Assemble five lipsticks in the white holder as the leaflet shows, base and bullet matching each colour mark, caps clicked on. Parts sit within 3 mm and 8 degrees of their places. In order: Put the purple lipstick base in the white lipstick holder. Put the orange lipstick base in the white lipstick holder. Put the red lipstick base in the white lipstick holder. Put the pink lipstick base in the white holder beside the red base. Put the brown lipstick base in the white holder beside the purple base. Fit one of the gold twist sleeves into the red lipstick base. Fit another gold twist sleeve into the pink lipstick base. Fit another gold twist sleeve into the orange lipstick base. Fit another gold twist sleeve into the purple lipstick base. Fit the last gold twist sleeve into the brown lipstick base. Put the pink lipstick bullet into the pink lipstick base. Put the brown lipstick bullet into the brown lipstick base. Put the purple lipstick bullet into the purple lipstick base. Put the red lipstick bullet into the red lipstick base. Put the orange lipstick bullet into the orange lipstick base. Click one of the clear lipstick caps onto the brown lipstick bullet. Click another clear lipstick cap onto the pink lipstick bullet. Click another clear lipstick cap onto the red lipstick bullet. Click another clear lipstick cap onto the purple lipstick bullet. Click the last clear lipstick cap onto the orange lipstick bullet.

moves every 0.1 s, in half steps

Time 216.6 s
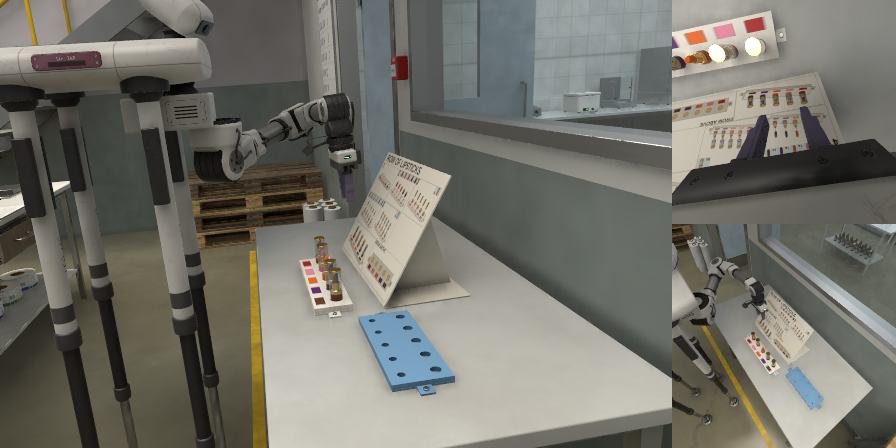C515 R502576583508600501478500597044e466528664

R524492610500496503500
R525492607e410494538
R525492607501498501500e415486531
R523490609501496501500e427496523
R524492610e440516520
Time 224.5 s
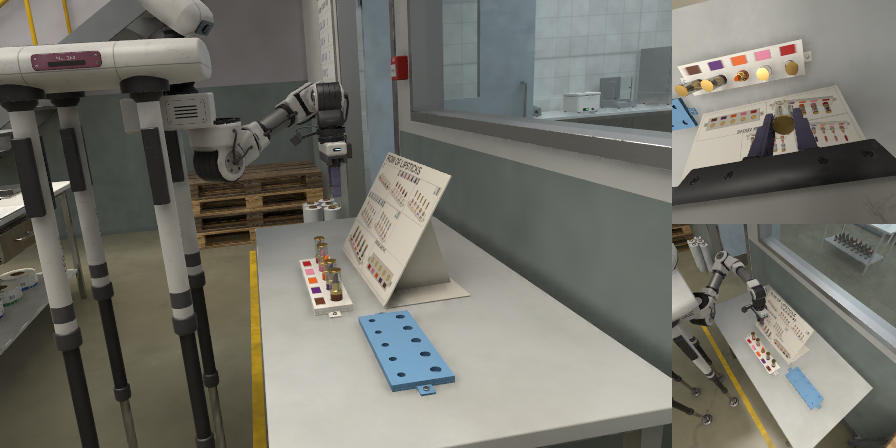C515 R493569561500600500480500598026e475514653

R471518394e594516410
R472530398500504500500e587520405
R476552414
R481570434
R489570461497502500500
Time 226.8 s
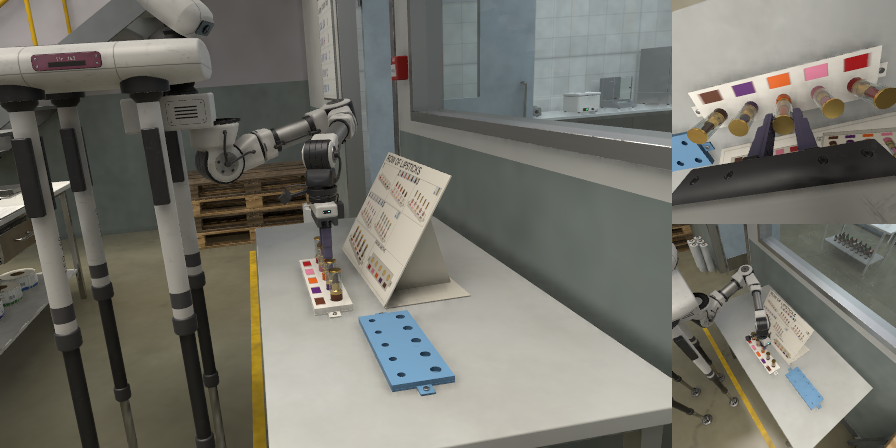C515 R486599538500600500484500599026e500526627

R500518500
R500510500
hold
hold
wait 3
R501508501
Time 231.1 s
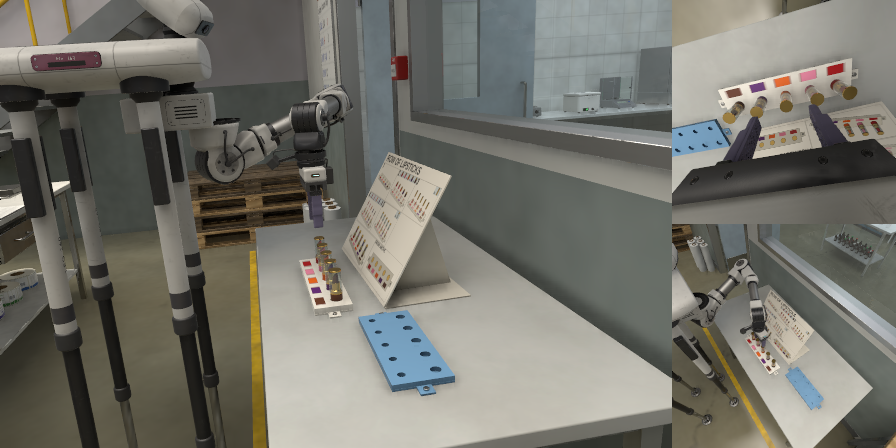C515 R481577537500600500484500599075e496516627

R487462498e499492496
R492476500e504506496
R494488500e504508496
Re503506497
hold
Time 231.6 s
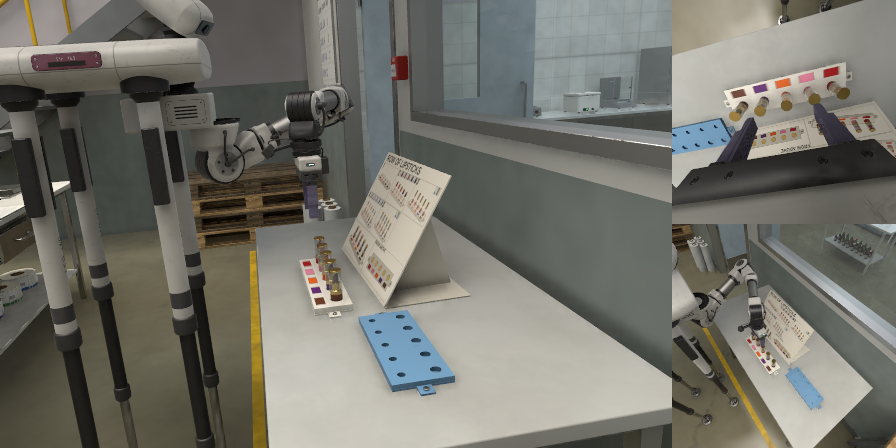C515 R480573537500600500484500599080e496516627

hold
hold
hold
hold
hold
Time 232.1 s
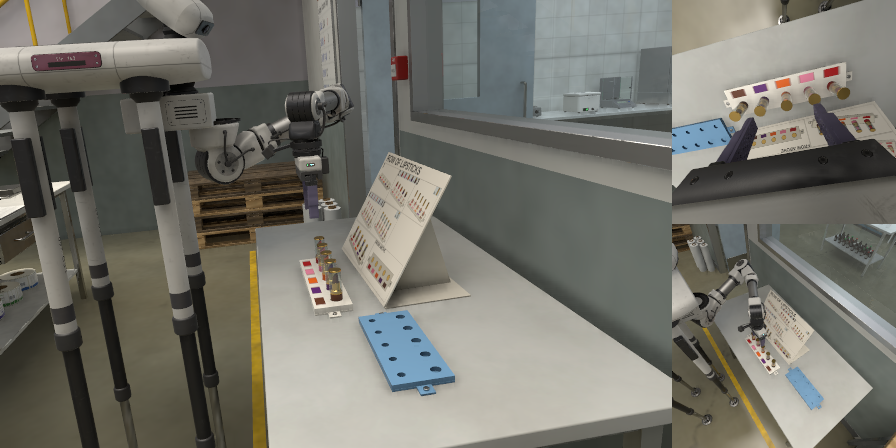C515 R480573537500600500484500599080e497516627

hold
hold
hold
hold
hold
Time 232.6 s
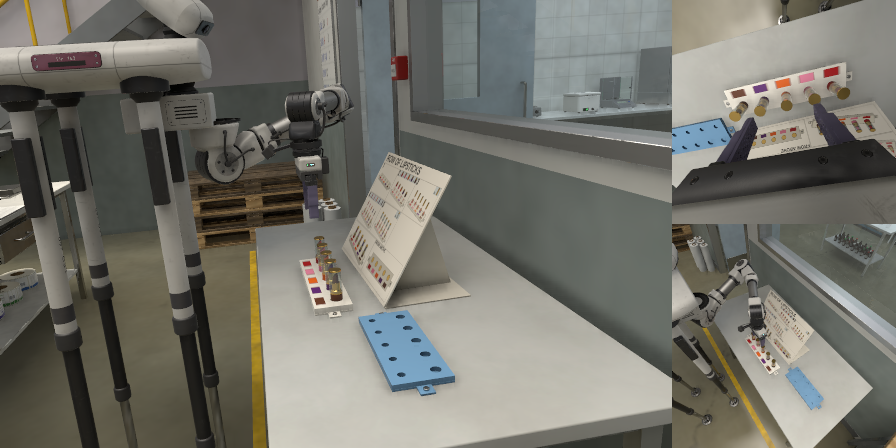C515 R480573537500600500484500599080e497516627

done
